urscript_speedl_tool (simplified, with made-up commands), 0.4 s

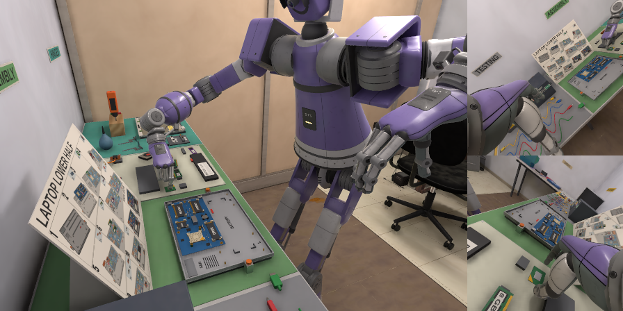R -230 498 847, 0 100 0, 40 0 -92, 29, tips 15 16 124, 15 77 125, 6 44 74, -10 40 66. L 244 212 380, 0 100 0, 98 0 19, 96, tips 15 12 123, 21 -106 124, 4 -106 125, -13 -107 122. Base. Camera 528, 0 43 90, 100 1 0

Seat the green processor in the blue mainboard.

right: speedl(in_tool([0.000, 0.000, 0.028, 0.00, -0.02, 0.00]), a=5)
right: rq_move(198)
right: set_thumb([-0.002, 0.012, 0.000])
right: set_index([0.000, -0.012, 0.000])
right: set_middle([0.000, 0.000, 0.000])
right: set_ring([0.000, 0.000, 0.000])
left: speedl(in_tool([0.000, 0.000, 0.000, 0.00, 0.00, 0.00]), a=5)
left: rq_move(0)
left: set_thumb([0.000, 0.000, 0.000])
left: set_index([0.000, 0.000, 0.000])
left: set_middle([0.000, 0.000, 0.000])
left: set_ring([0.000, 0.000, 0.000])
set_base([0.000, 0.000, 0.000])
